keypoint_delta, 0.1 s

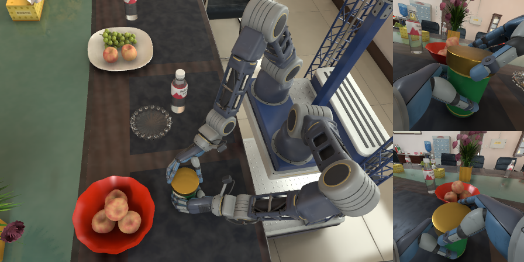R 47 890 412, 1 69 -72, -100 -5 -7, 81, tips 13 -8 104, 20 89 104, 3 87 105, -11 83 102. L 51 964 404, -49 50 71, 84 4 55, 72, tips 14 4 105, 18 -80 105, 4 -80 105, -11 -76 102. Camera 1012, 8 83 56, 100 -9 0

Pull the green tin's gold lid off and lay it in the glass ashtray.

R500497499488499500512501502t500535502i497476504m500485500r500496501 L500502501487500491513501508t500466501i500523500m501515499r500504500
